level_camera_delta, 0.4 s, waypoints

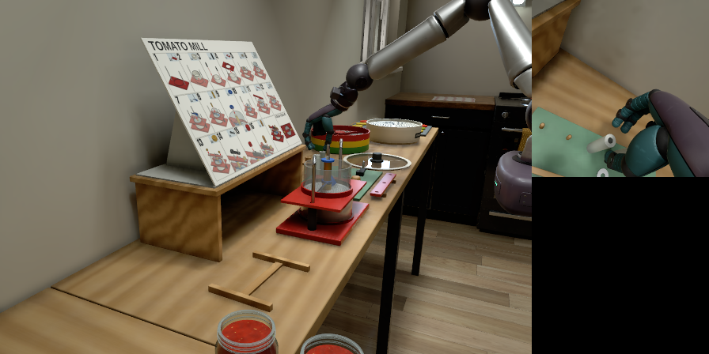R 160 281 1271, 0 100 -2, -84 1 54, 32, tips 15 23 125, 24 70 126, 6 70 125, -10 41 66, -22 39 60. Base. Camera 395, 0 29 96, 100 0 0

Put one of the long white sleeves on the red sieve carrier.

R499534503501500500501t500500500i500500500m500500500r500500499l500500500 B500500500
